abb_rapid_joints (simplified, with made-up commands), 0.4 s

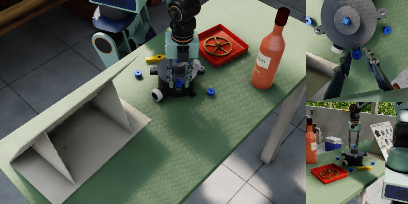R joints 81 44 45 94 -36 57 -138, 368 -410 105, 0 -1 -100, 92 39 0, 36. Torso joints 432. Camera 590 -1219 992, -23 60 -77, 93 36 0
MoveAbsJ [81.2,43.9,44.7,94.0,-36.0,56.8,-137.6], v10, fine, tool0;
g_MoveTo 36.1;
Set_torso [432.4];

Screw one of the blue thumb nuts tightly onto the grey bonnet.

MoveAbsJ [80.9,43.7,44.2,94.1,-35.5,56.6,-136.1], v10, fine, tool0;
g_MoveTo 19.1;
